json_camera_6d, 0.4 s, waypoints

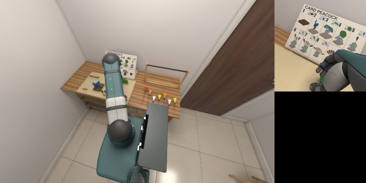R -234 -138 1099, -36 44 82, 26 -80 54, 28, tips 16 25 124, 21 68 125, 5 68 125. Base. Head -78 54. Camera 1717, 0 -58 -81
{"arm": {"position": [-0.234, -0.138, 1.099], "rotation": [-0.897, -0.406, -0.174, 0.259, -0.802, 0.539], "gripper": 0.028, "thumb": [0.016, 0.025, 0.124], "index": [0.021, 0.068, 0.125], "middle": [0.005, 0.068, 0.125]}, "base": [0.000, 0.000, 0.000], "head": [-1.358, 0.950]}

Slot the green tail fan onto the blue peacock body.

{"arm": {"position": [-0.234, -0.138, 1.100], "rotation": [-0.897, -0.407, -0.172, 0.260, -0.801, 0.539], "gripper": 0.028, "thumb": [0.016, 0.026, 0.124], "index": [0.021, 0.069, 0.125], "middle": [0.005, 0.068, 0.125]}, "base": [-0.085, -0.002, 0.060], "head": [-1.357, 0.950]}
